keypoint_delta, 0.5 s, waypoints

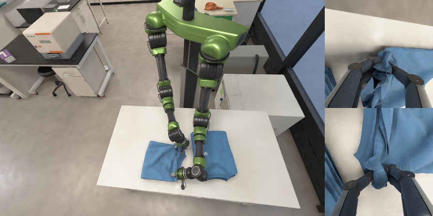R 46 1100 362, -18 98 -3, -98 -17 12, 1, tips 0 -7 144, 12 10 147, -12 11 145. L 23 1100 167, -20 98 3, -97 -21 10, 3, tips 0 20 144, 12 0 144, -12 0 145. Base. Camera 1960, -6 83 56, 100 8 0

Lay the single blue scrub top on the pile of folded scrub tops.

R505507495484498504493498503t500529481i500475487m500479490 L510500499486494501476496502t500471486i500519488m500520487 B500500500
